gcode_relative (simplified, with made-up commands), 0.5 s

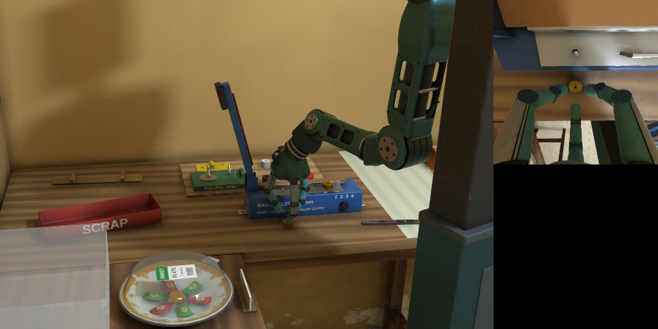R 420 56 49, 0 0 -100, -78 -63 0, 32, tips 0 -25 153, 21 12 152, -21 12 152. Base. Camera -856 953 834, 79 -48 -39, -51 -86 1

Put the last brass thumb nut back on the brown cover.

G91 G1 X3.0 Y-0.7 Z-29.6 A0.0 B0.0 C0.0 S33.9
